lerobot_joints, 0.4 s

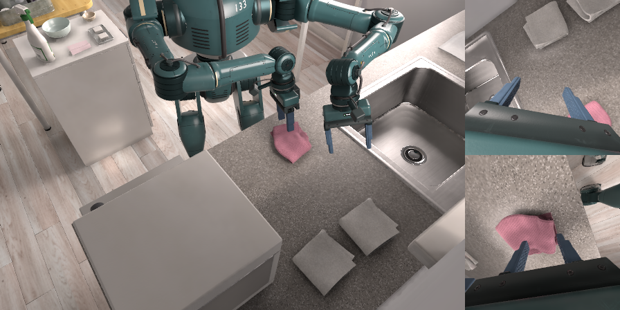R joints 93 -7 -94 94 -100 82 6, 361 148 58, 20 11 -97, -97 -9 -21, 56. L joints 91 50 -84 102 69 -89 32, 542 260 123, 39 15 -91, -27 -92 -27, 85. Torso joints 404. Base. Camera 1049 -163 848, -60 12 -79, 22 98 -2
{"right_j1.pos": 92.9, "right_j2.pos": -6.9, "right_j3.pos": -93.9, "right_j4.pos": 93.7, "right_j5.pos": -99.9, "right_j6.pos": 81.8, "right_j7.pos": 6.0, "right_grip.pos": 51, "left_j1.pos": 91.3, "left_j2.pos": 49.9, "left_j3.pos": -84.1, "left_j4.pos": 102.5, "left_j5.pos": 68.6, "left_j6.pos": -89.4, "left_j7.pos": 32.2, "left_grip.pos": 77, "t1.pos": 404.0, "forward.pos": 0.0, "left.pos": 0.0, "turn_left.pos": 0.0}

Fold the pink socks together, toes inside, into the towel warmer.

{"right_j1.pos": 89.6, "right_j2.pos": -9.1, "right_j3.pos": -97.5, "right_j4.pos": 91.6, "right_j5.pos": -103.2, "right_j6.pos": 78.9, "right_j7.pos": 6.8, "right_grip.pos": 51, "left_j1.pos": 91.3, "left_j2.pos": 49.9, "left_j3.pos": -84.1, "left_j4.pos": 102.5, "left_j5.pos": 68.6, "left_j6.pos": -89.4, "left_j7.pos": 32.2, "left_grip.pos": 77, "t1.pos": 404.1, "forward.pos": 0.0, "left.pos": 0.0, "turn_left.pos": 0.0}
